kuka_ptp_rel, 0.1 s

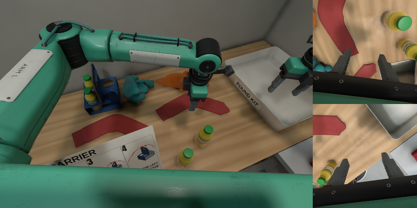R joints 119 78 -120 116 -86 85 -134, 478 -435 265, 0 0 -100, -16 -99 0, 70. L joints 86 3 -92 98 85 -88 5, 462 -121 209, 1 0 -100, -100 1 -1, 58. Torso joints 703. Base. Camera 126 -1 682, 56 2 -83, 3 -100 0

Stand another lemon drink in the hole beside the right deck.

L: PTP_REL {A1 -0.80, A2 -3.08, A3 -0.37, A4 0.00, A5 -0.89, A6 -0.03, A7 4.22}
